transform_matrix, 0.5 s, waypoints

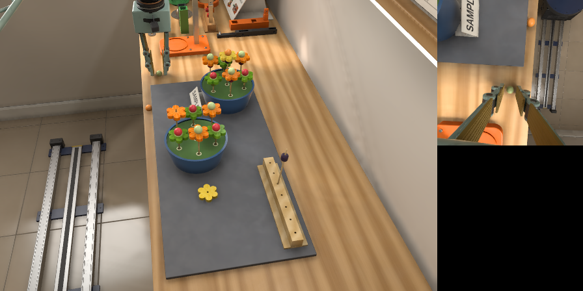R 525 872 832, 0 0 -100, -100 8 0, 35. Camera 534 -356 1648, 12 69 -71, 99 -17 1
matrix: -0.081 -0.997 -0.002 0.525 -0.997 0.081 -0.004 0.872 0.005 0.002 -1.000 0.832; gripper: 0.035

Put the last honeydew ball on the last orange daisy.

matrix: -0.081 -0.997 -0.002 0.525 -0.997 0.081 -0.003 0.872 0.003 0.002 -1.000 0.827; gripper: 0.019
